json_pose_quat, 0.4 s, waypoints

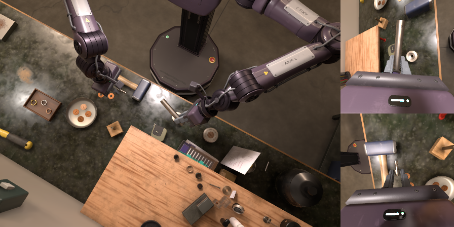R 548 -55 65, -3 21 -98, 100 2 -2, 18. L 544 218 108, 45 -49 -75, -82 11 -56, 18. Camera 682 252 949, -16 -9 -98, -48 87 0
{"right": {"position": [0.548, -0.055, 0.065], "rotation": [0.085, -0.697, -0.709, -0.067], "gripper": 0.018}, "left": {"position": [0.544, 0.218, 0.108], "rotation": [0.032, -0.567, 0.744, -0.351], "gripper": 0.018}}

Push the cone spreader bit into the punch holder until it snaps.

{"right": {"position": [0.526, -0.008, 0.124], "rotation": [0.204, -0.811, -0.548, 0.028], "gripper": 0.000}, "left": {"position": [0.544, 0.218, 0.109], "rotation": [0.032, -0.567, 0.744, -0.352], "gripper": 0.000}}
